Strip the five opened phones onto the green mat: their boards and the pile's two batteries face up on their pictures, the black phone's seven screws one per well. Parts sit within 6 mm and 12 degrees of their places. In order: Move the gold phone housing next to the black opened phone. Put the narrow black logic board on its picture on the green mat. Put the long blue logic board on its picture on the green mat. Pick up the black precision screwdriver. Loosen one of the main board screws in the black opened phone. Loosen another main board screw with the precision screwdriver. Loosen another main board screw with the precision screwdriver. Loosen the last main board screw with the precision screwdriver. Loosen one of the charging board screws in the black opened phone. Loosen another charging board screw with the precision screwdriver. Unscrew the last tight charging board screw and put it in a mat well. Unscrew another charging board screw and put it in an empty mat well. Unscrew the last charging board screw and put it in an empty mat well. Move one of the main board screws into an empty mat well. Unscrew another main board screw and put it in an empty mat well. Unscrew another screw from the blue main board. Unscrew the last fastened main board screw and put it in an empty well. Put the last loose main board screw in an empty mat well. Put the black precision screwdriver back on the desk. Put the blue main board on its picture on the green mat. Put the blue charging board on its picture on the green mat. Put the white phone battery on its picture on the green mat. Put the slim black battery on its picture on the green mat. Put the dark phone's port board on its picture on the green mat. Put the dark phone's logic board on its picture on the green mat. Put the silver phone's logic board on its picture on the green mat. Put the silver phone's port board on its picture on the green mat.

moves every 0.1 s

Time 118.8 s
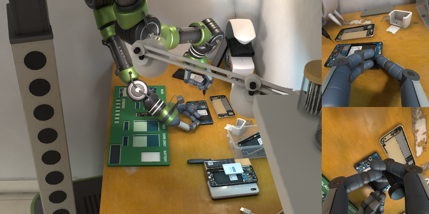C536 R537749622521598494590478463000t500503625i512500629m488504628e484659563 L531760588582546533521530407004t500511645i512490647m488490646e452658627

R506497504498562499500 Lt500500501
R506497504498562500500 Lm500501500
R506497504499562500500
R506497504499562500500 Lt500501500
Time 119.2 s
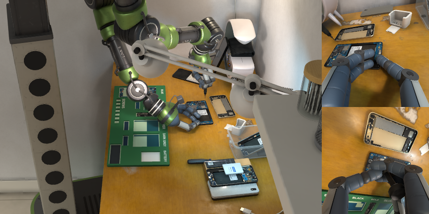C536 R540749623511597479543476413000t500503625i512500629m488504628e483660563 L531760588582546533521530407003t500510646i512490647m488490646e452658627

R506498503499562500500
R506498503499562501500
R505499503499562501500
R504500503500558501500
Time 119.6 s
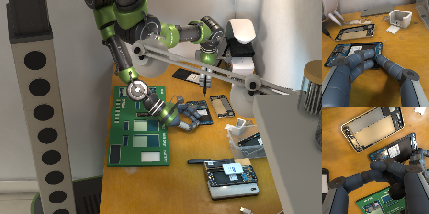C536 R542748623493597476474475407000t500503625i512500629m488504628e484659563 L531760588582546533521530407004t500511645i512490647m488490646e452658627

R503505503500542500500 Lm500501501
R503509502500523500500
R502511501 Lt500501501
R501509500500502500500
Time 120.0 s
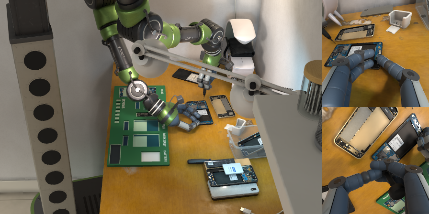C536 R543751624486597479449475418000t500503625i512500629m488504628e485659565 L530760588582546533521530407004t500511646i512490647m488490647e452658627

R500505500
Lt500500499
Lm500501499
hold
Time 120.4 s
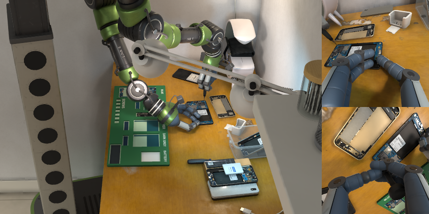C536 R543752624486597479449475418000t500503625i512500629m488504628e486658566 L531760588582546533521530407004t500511645i512490647m488490647e452658627

hold
R499500500
Lt500500501
hold
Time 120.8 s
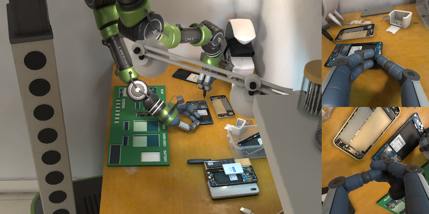C536 R543752624486597479449475418000t500503625i512500629m488504628e486658566 L531760588582546533521530407004t500511645i512490647m488490647e452658627

hold
hold
Lm500502500
Lt500501500
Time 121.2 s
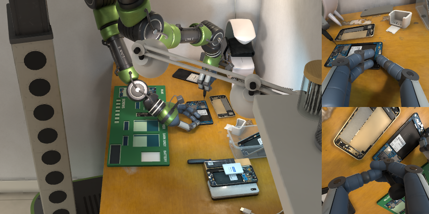C536 R543752624486597479449475418000t500503625i512500629m488504628e486658566 L531760588582546533521530407004t500511646i512490647m488490647e452658627

hold
hold
hold
hold
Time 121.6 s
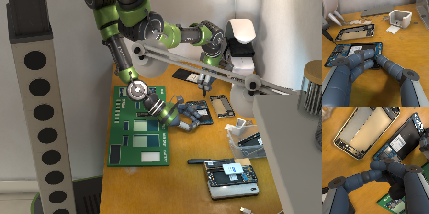C536 R543752624486597479449475418000t500503625i512500629m488504628e486658566 L531760588582546533521530407004t500511645i512490647m488490647e452658627

Lm500501499
hold
R499500500
R499501500
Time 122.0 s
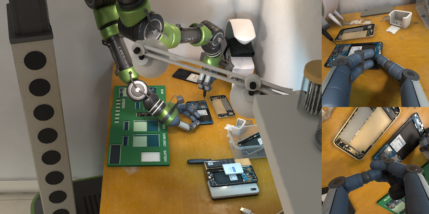C536 R543752624486597479449475418000t500503625i512500629m488504628e486658566 L531760588582546533521530407004t500511645i512490647m488490646e452658627

R499503500
R499505500
hold
hold
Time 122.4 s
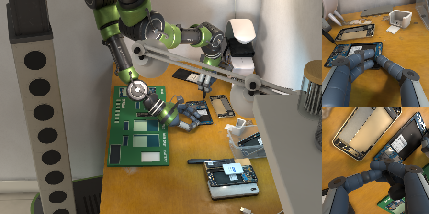C536 R543754624486597479449475418000t500503625i512500629m488504628e486658566 L531760588582546533521530407004t500511645i512490647m488490646e452658627

hold
R499499500
R499497500
Lm500501500
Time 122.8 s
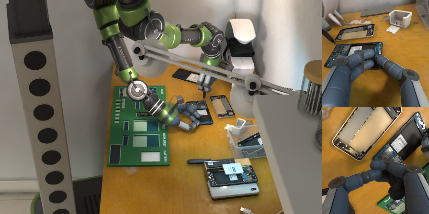C536 R543753624486597479449475418000t500503625i512500629m488504628e486658566 L531760588582546533521530407004t500511645i512490647m488490646e452658627

R499497500
R499498500
hold
hold
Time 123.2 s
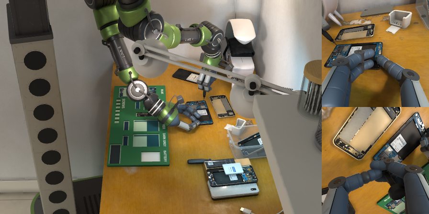C536 R543753624486597479449475418000t500503625i512500629m488504628e486658566 L531760588582546533521530407004t500511645i512490647m488490646e452658627

hold
hold
hold
hold
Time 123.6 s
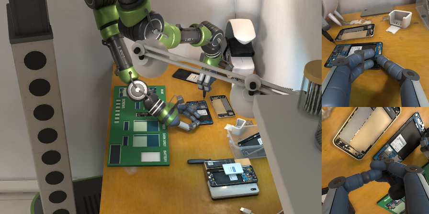C536 R543753624486597479449475418000t500503625i512500629m488504628e486658566 L531760588582546533521530407004t500511645i512490647m488490646e452658627

hold
hold
hold
hold
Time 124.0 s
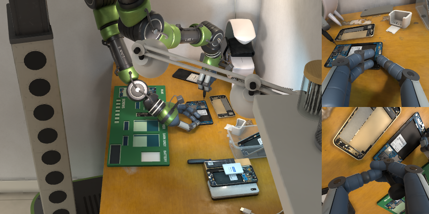C536 R543753624486597479449475418000t500503625i512500629m488504628e486658566 L531760588582546533521530407004t500511645i512490647m488490646e452658627

hold
R500499501 Lm500500501
R501499502
R501500503
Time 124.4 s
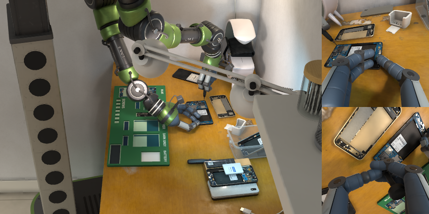C536 R543753625486597479449475418000t500503625i512500629m488504628e486658566 L530760588582546533521530407004t500511645i512490647m488490647e452658627

hold
Lm500501500
hold
Lm500501499
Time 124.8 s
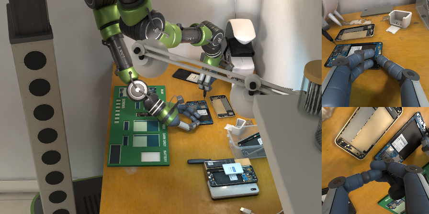C536 R543753625486597479449475418000t500503625i512500629m488504628e487658567 L531760588582546533521530407005t500511645i512490647m488490647e452658627

hold
hold
hold
hold
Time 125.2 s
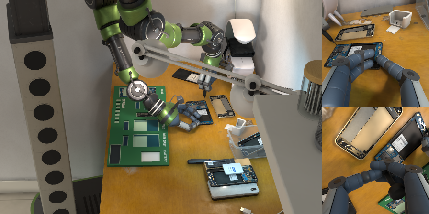C536 R543753625486597479449475418000t500503625i512500629m488504628e487658567 L531760588582546533521530407004t500511645i512490647m488490647e452658627

hold
hold
Lm500502499
hold
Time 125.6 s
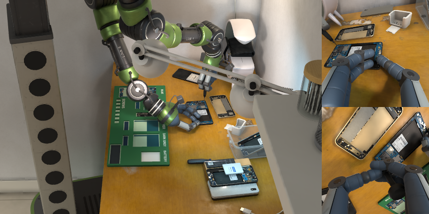C536 R543753625486597479449475418000t500503625i512500629m488504628e487658567 L531760588582546533521530407004t500511645i512490647m488490646e452658627

hold
R499500500 Lm500501500
R499501500 Lm500501500
R499502500
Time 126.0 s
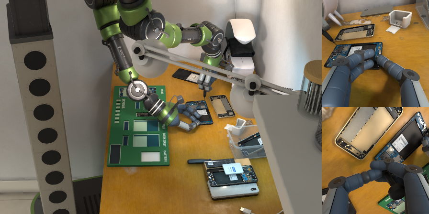C536 R543753625486597479449475418000t500503625i512500629m488504628e487658567 L531760588582546533521530407004t500511645i512490647m488490646e452658627

R499503500
Lm500501500
hold
hold
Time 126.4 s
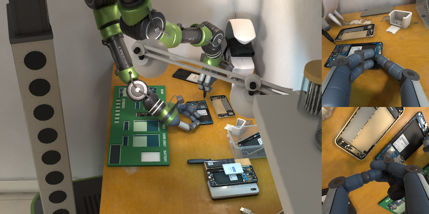C536 R543754625486597479449475418000t500503625i512500629m488504628e487658567 L530760588582546533521530407004t500511645i512490647m488490646e452658627

hold
R496501501500478500500
R492501503500455500500
R489501503500436501500
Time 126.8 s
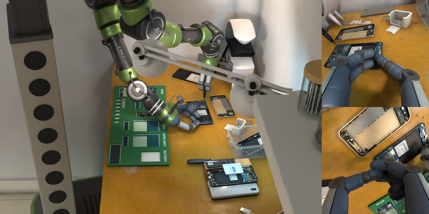C536 R542754626492597475475474407000t500503625i512500629m488504628e487658567 L530760588582546533521530407004t500511645i512490647m488490646e452658627

R488501502500428501500
R487501499501424501500
R487501497501423501500
R488501493501423501500
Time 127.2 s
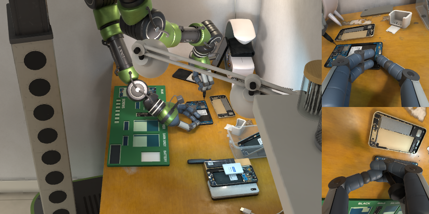C536 R539754625514597478555474421000t500503625i512500629m488504628e487658568 L530760588582546533521530407004t500511645i512490647m488490646e452658627

R489501491500423501500
R491501489500423501500
R494501488500423501500
R497501488500423501500
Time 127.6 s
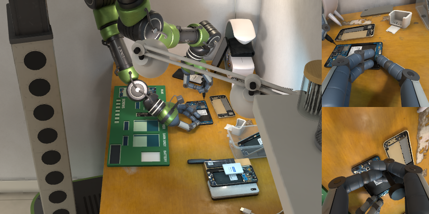C536 R537754622526597497596474493000t500503625i512500629m488504628e486658567 L530760588582546533521530407004t500511645i512490647m488490646e452658627

R500501488499423501500 Lt500501501m500500501
R502501488499423501500
R505501489499423501500
R506501490499423500500
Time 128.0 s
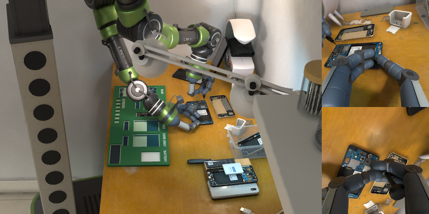C536 R538754619518596519566474571000t500503625i512500629m488504628e485658566 L530759588582546533521530407004t500511646i512490647m488490647e452658627

R509501492499423500500
R510501495498423500500 Lm500500499
R511501498498423499500 Lt500501500
R511501500499423499500
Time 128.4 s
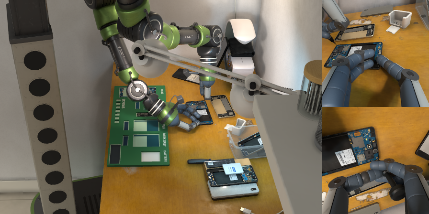C536 R542754618497597526486474595000t500503625i512500629m488504628e485658566 L531760588582546533521530407004t500511646i512490647m488490647e452658627

R510501502499423499500
R508501505499423499500
R507501508499423499500
R505501509500423499500
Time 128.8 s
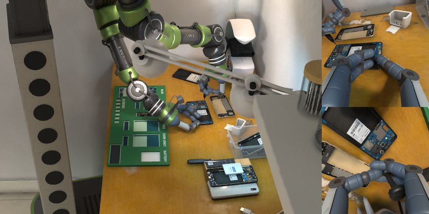C536 R544754620478597514417474549000t500503625i512500629m488504628e486658566 L531760588582546533521530407004t500511646i512490647m488490646e452658627

R503501510500423499500 Lm500501500
R501501511500425499500
R499501511500427499500
R498501509501443499500
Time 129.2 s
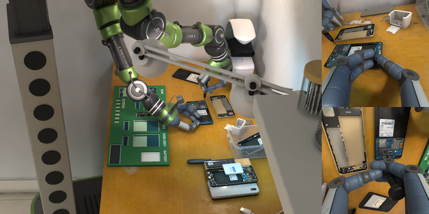C536 R545754623475596492409473468000t500503625i512500629m488504628e487658567 L530760588582546533521530407004t500511646i512490647m488490647e452658627

R497501504501466499500
R497500501501486499500
R497498499
R498496499
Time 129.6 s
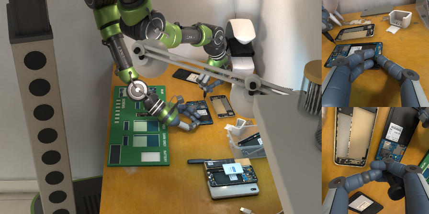C536 R544754624477597488417475450000t500503625i512500629m488504628e487658567 L531760588582546533521530407004t500511646i512490647m488490647e452658627

R499495499
R499495500
hold
hold
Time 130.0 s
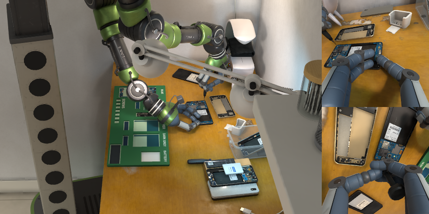C536 R544752624478597488417475450000t500503625i512500629m488504628e486658566 L531760588582546533521530407004t500511646i512490647m488490647e452658627

hold
hold
hold
hold
